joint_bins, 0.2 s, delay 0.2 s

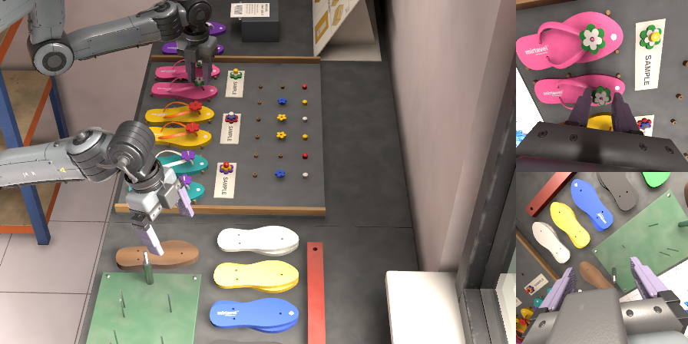R joints 18 -6 -16 97 0 -101 17, 545 -89 1005, 24 8 -97, 1 -100 -8, 94. L joints -10 -11 51 113 7 -98 -139, 215 497 867, 0 0 -100, 99 17 0, 35. Torso joints 548. Base. Camera 1195 -847 2080, -37 62 -69, 87 50 -1

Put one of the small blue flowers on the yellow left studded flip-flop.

128 128 128 128 128 128 128 255 128 129 127 133 128 122 129 96 128 128 128 128
